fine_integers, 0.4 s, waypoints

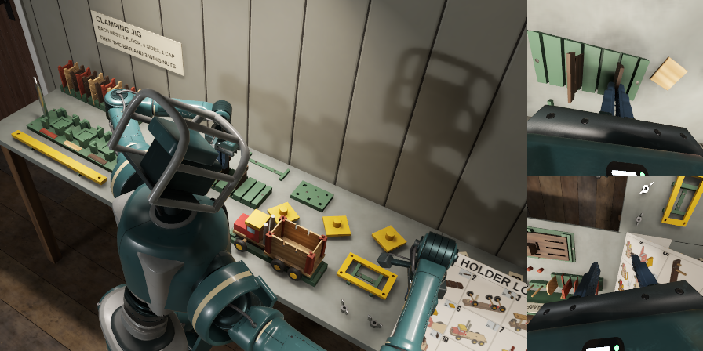R 389 -401 1043, 1 0 -100, 69 72 1, 56. L 367 381 880, 0 -1 -100, -41 91 -1, 4. Base. Camera -234 -693 1983, 43 59 -68, 83 -55 4
38879,-40068,104295,11709,29076,102,5643,36685,38149,88039,6623,-30696,108,418,0,0,0

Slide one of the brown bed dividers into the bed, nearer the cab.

38853,-40071,104307,11708,29075,105,5642,36585,35738,97167,6619,-30698,104,17,3,7,3
